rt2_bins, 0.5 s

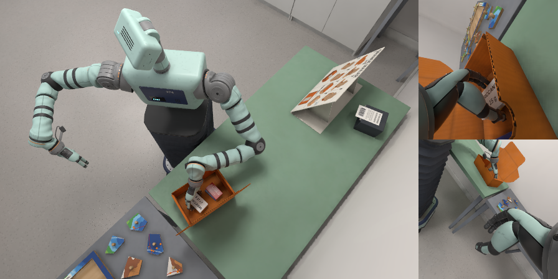R 390 -370 126, 0 0 -100, 42 91 0, 33, tips 12 17 104, 18 62 105, 3 62 105. L 475 173 27, 14 28 -95, -92 39 -2, 66, tips 13 0 104, 18 -78 105, 3 -79 105. Base. Camera 657 312 1143, -40 -10 -91, -15 99 -4

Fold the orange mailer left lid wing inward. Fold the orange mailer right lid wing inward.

0 130 157 128 128 128 155 140 128 126 129 128 129 128 128 130 128 126 126 170 125 131 122 46 128 128 128 128 128 128 128 128 128 128 128 128
